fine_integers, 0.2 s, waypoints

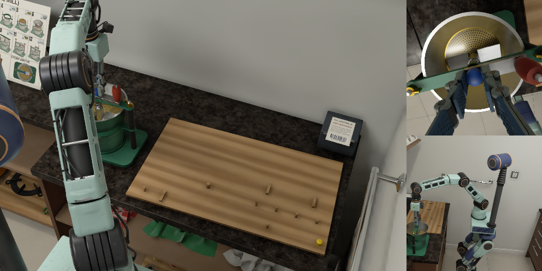R 534 319 1054, 0 0 -100, 4 -100 0, 23. Base. Camera -418 -396 2013, 66 25 -71, 38 -92 2
53380,31896,105395,31369,549,-6,2276,0,0,0

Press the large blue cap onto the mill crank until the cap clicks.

53352,31992,105295,31364,547,-30,3496,1,3,0
